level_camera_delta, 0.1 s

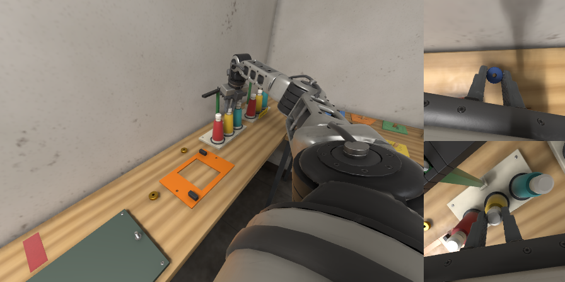R 81 318 690, -12 97 23, 88 0 47, 25. L -695 419 -91, -27 88 38, 81 0 58, 25. Base. Head -52 36. Camera 1247, 0 59 81, 100 0 0

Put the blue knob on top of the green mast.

R500499500500500500513 L500501500500500500476 B500500500
